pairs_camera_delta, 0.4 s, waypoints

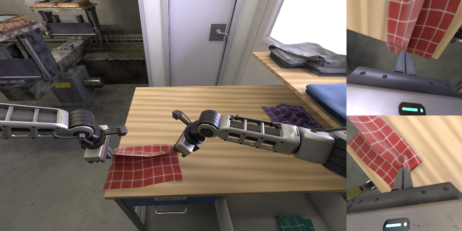R 9 124 561, -43 49 76, 46 -60 65, 2. L -239 147 543, -1 59 81, 7 80 -59, 2. Base. Head 0 43. Camera 1360, 0 -73 -68

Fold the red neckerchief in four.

R: position x=+3 y=+49 z=-12 rotation rx=+1.8 ry=-2.0 rz=+2.9 grip=-1 | L: position x=+3 y=+51 z=-18 rotation rx=+3.7 ry=-0.7 rz=-0.7 grip=-1 | base forward=+0 left=+0 turn_left=+0.0
